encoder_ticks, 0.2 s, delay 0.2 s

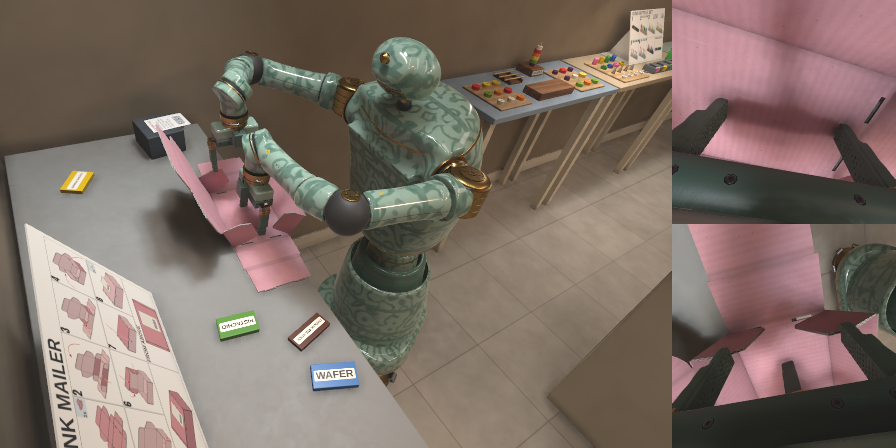R joints 111 47 -80 111 146 -128 25, 486 -211 953, -3 0 -100, -100 8 3, 110. L joints 109 0 -92 84 122 -106 117, 502 -72 876, 9 0 -100, 2 100 0, 110. Torso joints 195. Base. Camera 845 704 1636, -47 -58 -67, -84 53 13
3309,2587,1134,3307,3705,590,2331,110,3286,2046,1001,3002,3441,839,3377,110,195,0,0,2048

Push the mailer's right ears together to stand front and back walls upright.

3289,2579,1135,3285,3691,594,2313,61,3280,2045,998,3001,3437,842,3376,110,194,0,0,2048
